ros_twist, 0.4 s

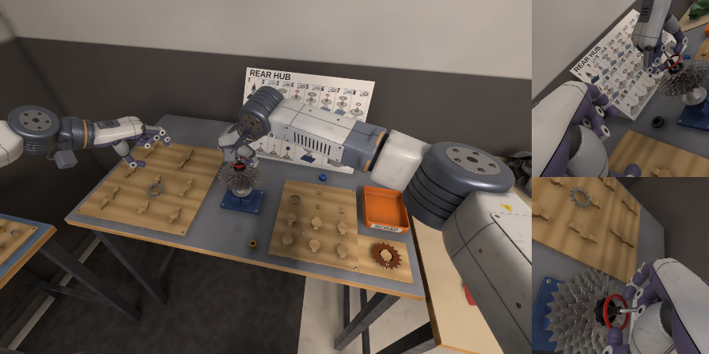R 595 195 153, 22 -13 -97, 33 94 -5, 22, tips 16 21 107, 17 71 108, 6 45 61, -10 43 56, -22 42 51. L 528 398 196, 31 -26 -91, -70 58 -41, 41, tips 15 -8 117, 15 -85 118, 6 -44 74, -10 -40 66, -22 -39 60. Base. Head 13 45. Camera 129 18 594, 68 16 -71, 23 -97 0

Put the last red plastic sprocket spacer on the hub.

right_twist: {linear: {x: -0.001, y: 0.003, z: -0.031}, angular: {x: 0.48, y: -0.15, z: 0.01}}
right_gripper: {position: 0.007}
right_thumb: {thumb_x: 0.000, thumb_y: 0.000, thumb_z: 0.000}
right_index: {index_x: 0.000, index_y: 0.000, index_z: 0.000}
right_middle: {middle_x: 0.000, middle_y: 0.000, middle_z: 0.000}
right_ring: {ring_x: 0.000, ring_y: 0.000, ring_z: 0.000}
right_little: {little_x: 0.000, little_y: 0.000, little_z: 0.000}
left_twist: {linear: {x: 0.000, y: 0.000, z: 0.000}, angular: {x: 0.00, y: 0.00, z: 0.00}}
left_gripper: {position: 0.041}
left_thumb: {thumb_x: 0.000, thumb_y: 0.000, thumb_z: 0.000}
left_index: {index_x: 0.000, index_y: 0.000, index_z: 0.000}
left_middle: {middle_x: 0.000, middle_y: 0.000, middle_z: 0.000}
left_ring: {ring_x: 0.000, ring_y: 0.000, ring_z: 0.000}
left_little: {little_x: 0.000, little_y: 0.000, little_z: 0.000}
cmd_vel: {linear: {x: 0.000, y: 0.000}, angular: {z: 0.000}}
head: {pan: 0.00, tilt: 0.00}
